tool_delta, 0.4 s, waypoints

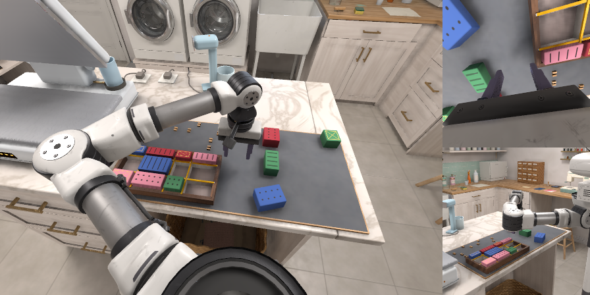R 49 486 404, -1 100 0, -99 -1 15, 57. Base. Head 9 49. Camera 1451, 0 75 66, 100 0 0

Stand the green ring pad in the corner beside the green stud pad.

R477392506501500501500 B500500500
